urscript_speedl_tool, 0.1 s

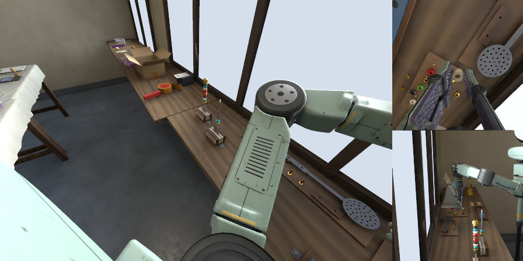R 491 408 85, 1 100 0, 47 0 88, 19. Base. Camera 1338, 0 68 73, 100 0 0

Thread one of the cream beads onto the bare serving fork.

speedl(in_tool([0.247, 0.094, -0.073, 0.00, 0.00, 0.00]), a=5)
rq_move(234)
set_base([0.000, 0.000, 0.00])
